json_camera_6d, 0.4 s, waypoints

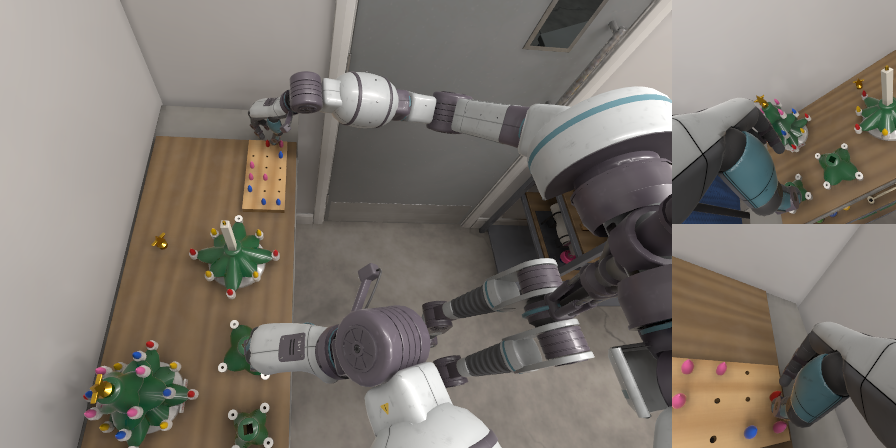R -209 -266 1158, -10 45 89, -88 -46 14, 8, tips 22 38 153, 24 78 155, 9 55 93. L -85 216 624, -10 46 88, 99 2 11, 35, tips 22 -20 153, 22 -96 154, 8 -55 93. Base. Camera 995, 10 -45 -88
{"right": {"position": [-0.209, -0.266, 1.158], "rotation": [-0.467, 0.764, -0.445, -0.878, -0.458, 0.135], "gripper": 0.008, "thumb": [0.022, 0.038, 0.153], "index": [0.024, 0.078, 0.155], "middle": [0.009, 0.055, 0.093]}, "left": {"position": [-0.085, 0.216, 0.624], "rotation": [-0.034, -0.889, 0.457, 0.994, 0.018, 0.108], "gripper": 0.035, "thumb": [0.022, -0.020, 0.153], "index": [0.022, -0.096, 0.154], "middle": [0.008, -0.055, 0.093]}, "base": [0.000, 0.000, 0.000]}

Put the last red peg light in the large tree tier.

{"right": {"position": [-0.211, -0.259, 1.172], "rotation": [-0.465, 0.765, -0.445, -0.879, -0.457, 0.133], "gripper": 0.008, "thumb": [0.022, 0.038, 0.154], "index": [0.023, 0.079, 0.155], "middle": [0.009, 0.055, 0.092]}, "left": {"position": [-0.085, 0.216, 0.624], "rotation": [-0.034, -0.889, 0.457, 0.994, 0.018, 0.108], "gripper": 0.035, "thumb": [0.021, -0.019, 0.153], "index": [0.022, -0.096, 0.154], "middle": [0.008, -0.055, 0.093]}, "base": [0.000, 0.000, 0.000]}
